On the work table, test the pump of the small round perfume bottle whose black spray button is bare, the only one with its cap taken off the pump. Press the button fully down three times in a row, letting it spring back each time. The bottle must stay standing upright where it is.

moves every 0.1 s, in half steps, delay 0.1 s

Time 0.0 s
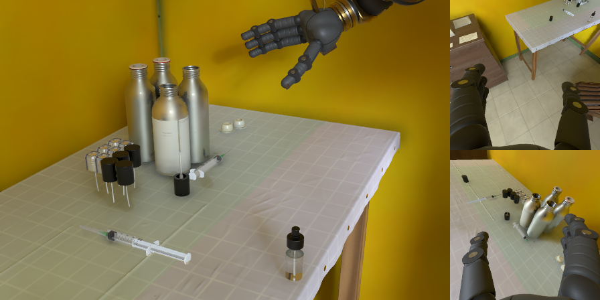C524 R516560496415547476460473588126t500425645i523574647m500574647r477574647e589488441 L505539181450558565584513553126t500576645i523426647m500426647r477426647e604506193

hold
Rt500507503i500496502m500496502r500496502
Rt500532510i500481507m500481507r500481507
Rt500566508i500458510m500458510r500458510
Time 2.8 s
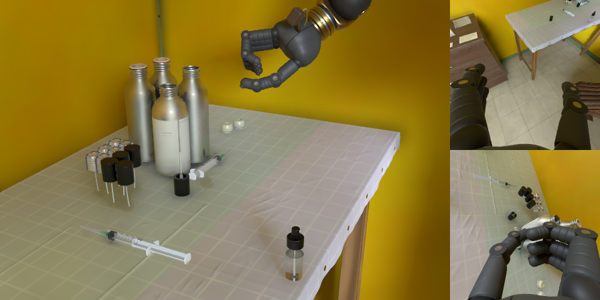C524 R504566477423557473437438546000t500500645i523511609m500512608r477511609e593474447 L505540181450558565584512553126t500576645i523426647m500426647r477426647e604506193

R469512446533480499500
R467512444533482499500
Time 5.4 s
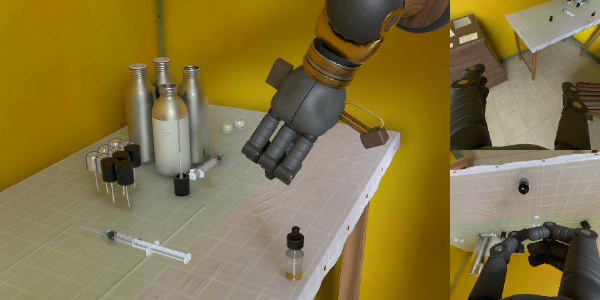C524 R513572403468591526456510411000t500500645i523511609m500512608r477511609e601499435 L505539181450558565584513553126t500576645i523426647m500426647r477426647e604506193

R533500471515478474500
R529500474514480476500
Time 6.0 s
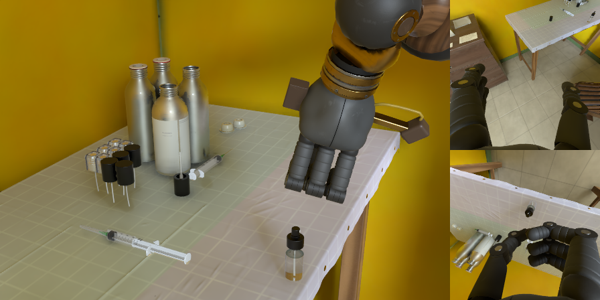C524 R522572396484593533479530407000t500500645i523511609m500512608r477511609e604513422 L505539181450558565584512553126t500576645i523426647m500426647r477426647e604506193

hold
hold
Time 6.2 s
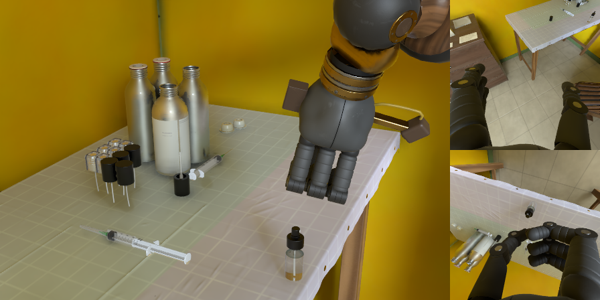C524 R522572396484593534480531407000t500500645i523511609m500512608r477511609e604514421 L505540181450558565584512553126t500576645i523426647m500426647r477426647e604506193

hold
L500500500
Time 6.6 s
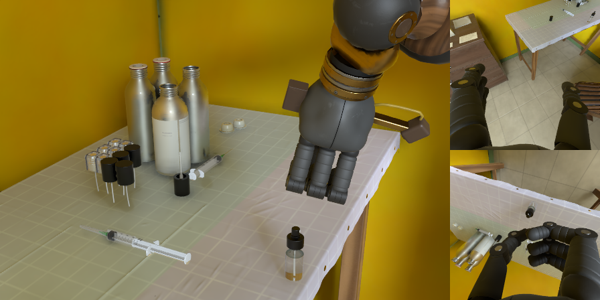C524 R522572396484593534480531407000t500500645i523511609m500512608r477511609e604514421 L505540181450558565584512553126t500576645i523426647m500426647r477426647e604506193

R484546524
R484560522
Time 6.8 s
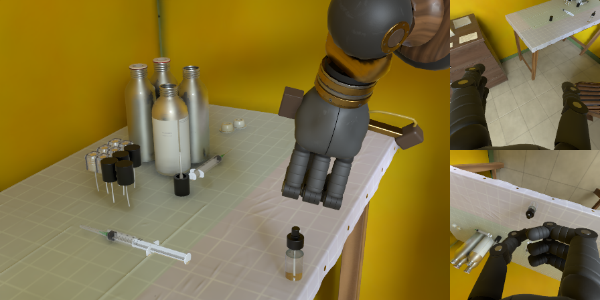C524 R520578399485593534479531407000t500500645i523511609m500512608r477511609e604515420 L505540181450558565584512553126t500576645i523426647m500426647r477426647e604506193

R490562512
R495546505
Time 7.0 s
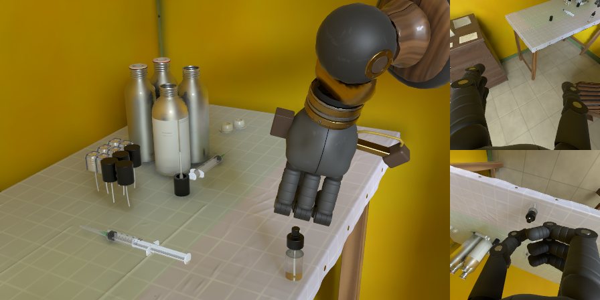C524 R518585400485593534479531407000t500500645i523511609m500512608r477511609e604518416 L504540181450558565584512553126t500576645i523426647m500426647r477426647e604506193

R500532502
R502526502
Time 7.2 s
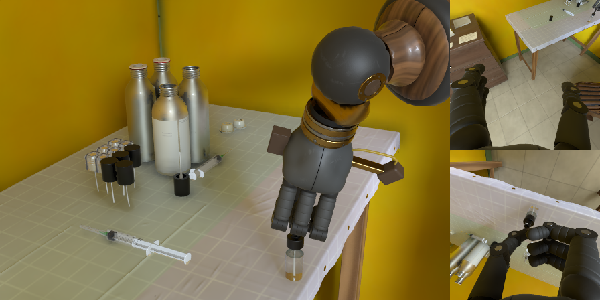C524 R518588400484593534479531407000t500500644i523511609m500512608r477511609e605519414 L505540181450558565584512553126t500576645i523426647m500426647r477426647e604506193

R502524502
R502522502
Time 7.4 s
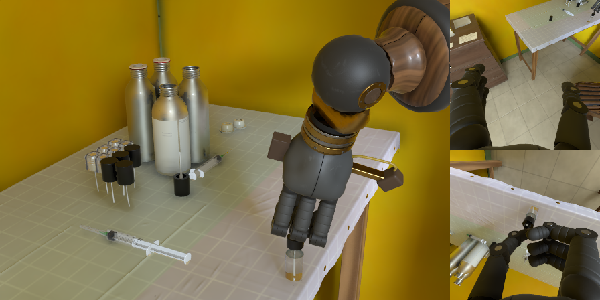C524 R518589400484592535479531407000t500501644i523511609m500512608r477511609e605520413 L505539181450558565584513553126t500576645i523426647m500426647r477426647e604506193

R502518502
R502508502
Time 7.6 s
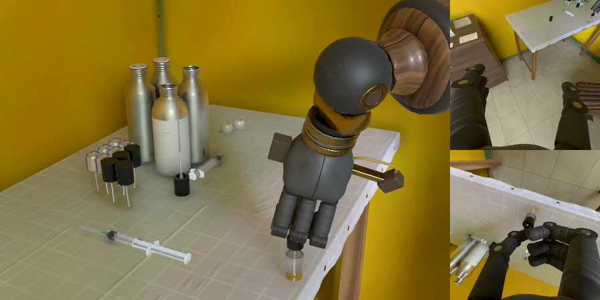C524 R518589400484592535479531407000t500500643i523511609m500512608r477511609e605520413 L505539181450558565584513553126t500576645i523426647m500426647r477426647e604506193

R502496500t500500502
R502486500t500500502
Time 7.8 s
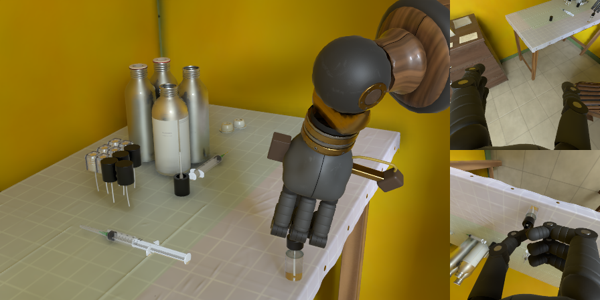C524 R518588400484593535480531407000t500500644i523511609m500512608r477511609e605519414 L504540181450558565584512553126t500576645i523426647m500426647r477426647e604506193

R504484501t500499502
R502498500t500500501
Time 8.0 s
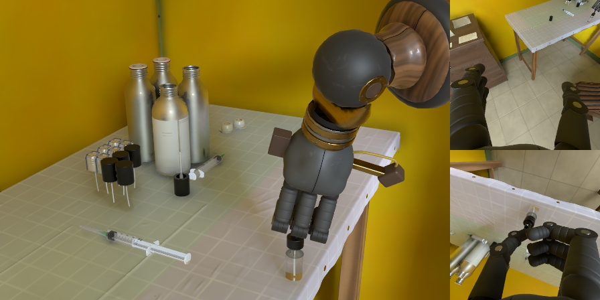C524 R519587401484593534479531407000t500500645i523511609m500512608r477511609e605519415 L504540182450558565584512553126t500576645i523426647m500426647r477426647e604506193

R500516500t500500499
R498524500
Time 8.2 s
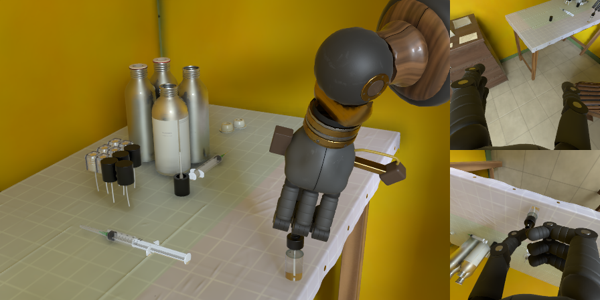C524 R519588401484593534479531407000t500500646i523511609m500512608r477511609e605519414 L505539181450558565584513553126t500576645i523426647m500426647r477426647e604506193

R498526502
R500524502t500501500
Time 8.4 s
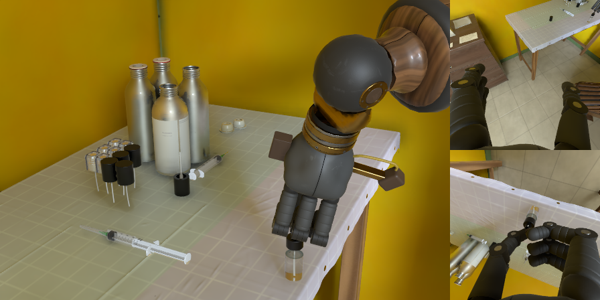C524 R518589400484592535479531407000t500499645i523511609m500512608r477511609e605519414 L505539181450558565584513553126t500576645i523426647m500426647r477426647e604506193

R502518502
R500508502t500502501
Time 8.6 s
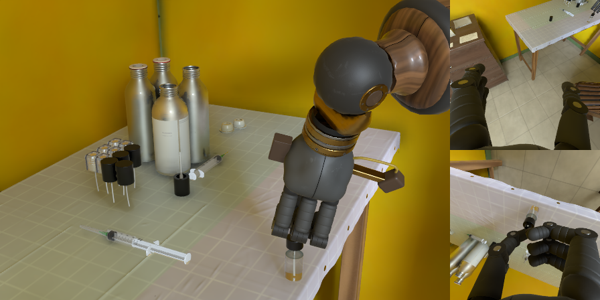C524 R518589400484592535480532407000t500499644i523511609m500512608r477511609e605520413 L505539181450558565584513553126t500576645i523426647m500426647r477426647e604506193

R500496502
R502486500
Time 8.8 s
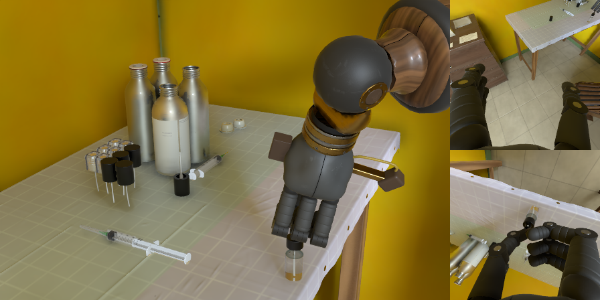C524 R518588400484592535480531407000t500499645i523511609m500512608r477511609e605520413 L505540181450558565584513553126t500576645i523426647m500426647r477426647e604506193

R502484500
R500498500
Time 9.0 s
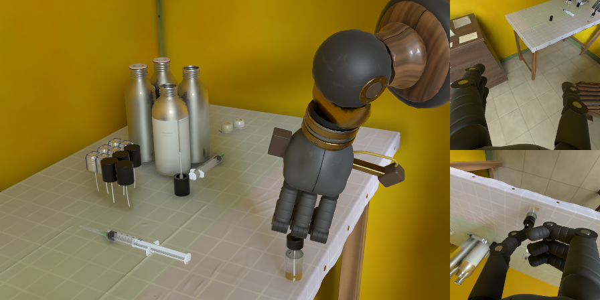C524 R518587400484593534480531407000t500500645i523511609m500512608r477511609e605519415 L504540181450558565584512553126t500576645i523426647m500426647r477426647e604506193

R502516500t500499500
R500526502t500499500
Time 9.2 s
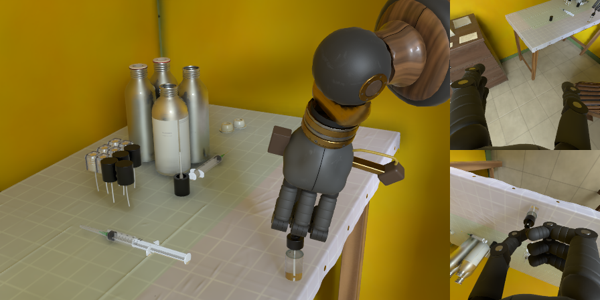C524 R518588400484593534479531407000t500501645i523511609m500512608r477511609e605519415 L505539181450558565584512553126t500576645i523426647m500426647r477426647e604506193

R500526502
R502522502
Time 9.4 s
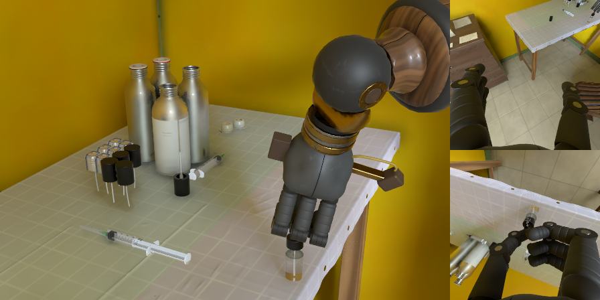C524 R518589400484592535479531407000t500501644i523511609m500512608r477511609e605519414 L505539181450558565584513553126t500576645i523426647m500426647r477426647e604506193

R501518504
R500508502
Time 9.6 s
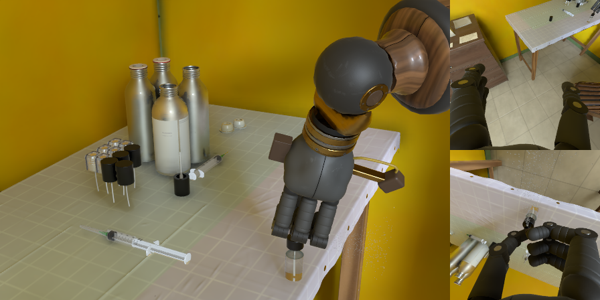C524 R518589400484592535479531407000t500501643i523511609m500512608r477511609e605520413 L505539181450558565584513553126t500576645i523426647m500426647r477426647e604506193

R502494500
R502482500t500500502
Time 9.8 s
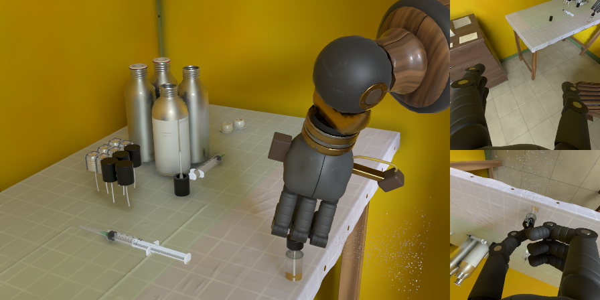C524 R518589400484593534479531407000t500500644i523511609m500512608r477511609e605520414 L505540181450558565584513553126t500576645i523426647m500426647r477426647e604506193

R502476500t500500502
R500478500t500500501
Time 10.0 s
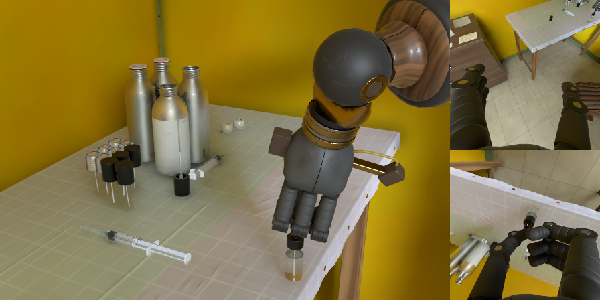C524 R518586400485593534479531407000t500500645i523511609m500512608r477511609e605518416 L504540181450558565584512553126t500576645i523426647m500426647r477426647e604506193

hold
Rt500500499
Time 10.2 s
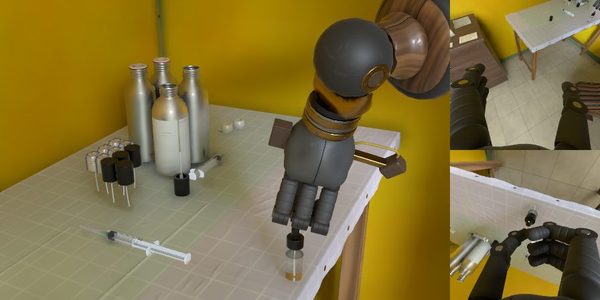C524 R519585400484593534479531407000t500500646i523511609m500512608r477511609e604518417 L505539181450558565584512553126t500576645i523426647m500426647r477426647e604506193

hold
R500494500
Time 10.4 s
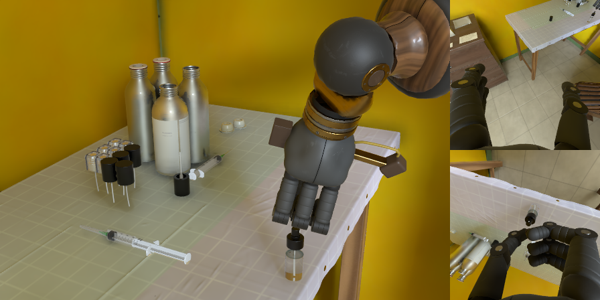C524 R518585400484593534479531407000t500500645i523511609m500512608r477511609e604517417 L505539181450558565584512553126t500576645i523426647m500426647r477426647e604506193

R503466494
R508436487
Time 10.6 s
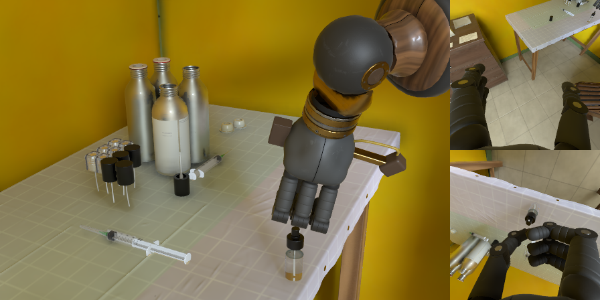C524 R519583400484593534479531407000t500500645i523511609m500512608r477511609e604517417 L504540181450558565584512553126t500576645i523426647m500426647r477426647e604506193

R513416474
R516412464
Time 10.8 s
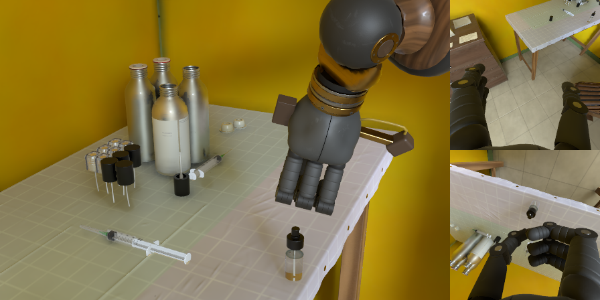C524 R520575398484593534480531407000t500500645i523511609m500512608r477511609e603515420 L505539181450558565584512553126t500576645i523426647m500426647r477426647e604506193

R516430468
R512456478
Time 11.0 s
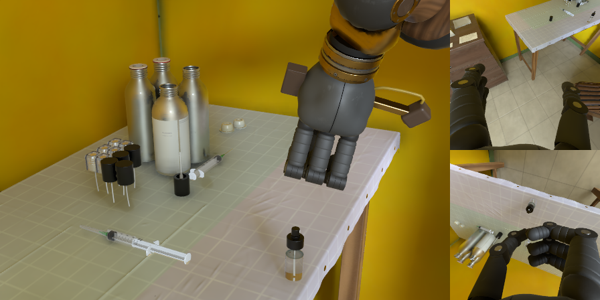C524 R521565394484593534480531407000t500500645i523511609m500512608r477511609e602512423 L505539181450558565584512553126t500576645i523426647m500426647r477426647e604506193

R504480489
R501494496
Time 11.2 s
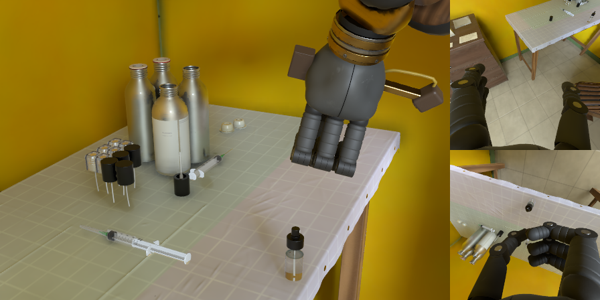C524 R522562392484593534480531407000t500500645i523511609m500512608r477511609e601512423 L504540181450558565584512553126t500576645i523426647m500426647r477426647e604506193

hold
hold
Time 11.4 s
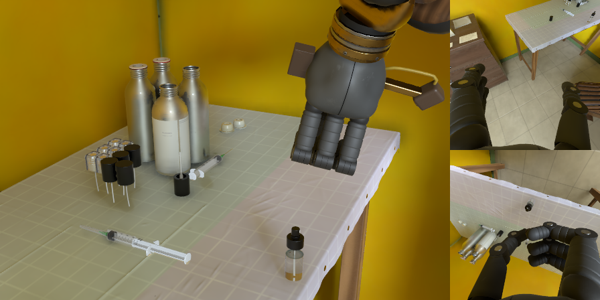C524 R522561392484593534480531407000t500500645i523511609m500512608r477511609e601512423 L504540181450558565584512553126t500576645i523426647m500426647r477426647e604506193

hold
L502498500
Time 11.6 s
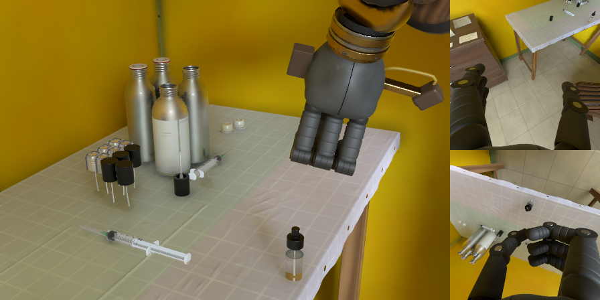C524 R522562392484593534480531407000t500500645i523511609m500512608r477511609e601512423 L505540181450558565584512553126t500576645i523426647m500426647r477426647e604506193

hold
hold
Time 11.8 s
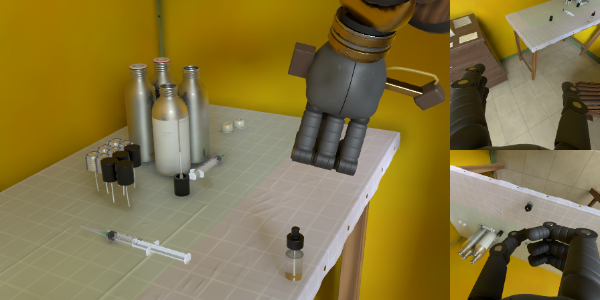C524 R523561392484593534480531407000t500500645i523511609m500512608r477511609e600512423 L505539181450558565584513553126t500576645i523426647m500426647r477426647e604506193

hold
hold
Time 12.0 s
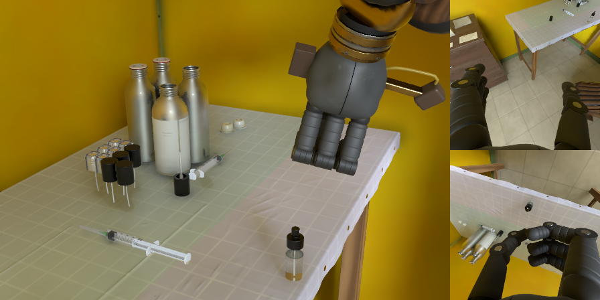C524 R522561392484593534480531407000t500500645i523511609m500512608r477511609e600512423 L505539181450558565584512553126t500576645i523426647m500426647r477426647e604506193

hold
hold
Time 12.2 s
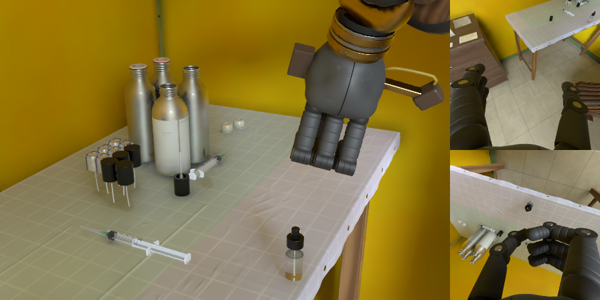C524 R522562392484593534480531407000t500500645i523511609m500512608r477511609e601512423 L505540181450558565584512553126t500576645i523426647m500426647r477426647e604506193

hold
hold
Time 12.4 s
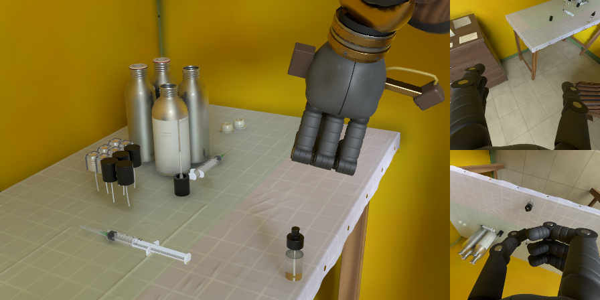C524 R522561392484593534479531407000t500500645i523511609m500512608r477511609e601512423 L505539181450558565584512553126t500576645i523426647m500426647r477426647e604506193

hold
hold
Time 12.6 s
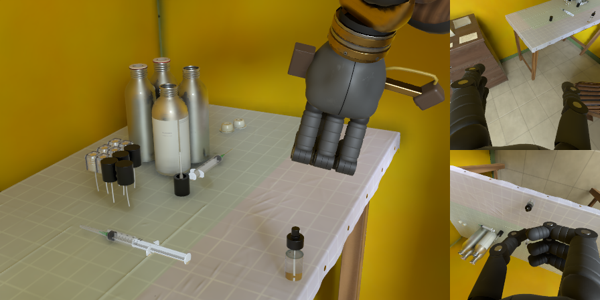C524 R522562392484593534479531407000t500500645i523511609m500512608r477511609e601512423 L505539181450558565584512553126t500576645i523426647m500426647r477426647e604506193

done
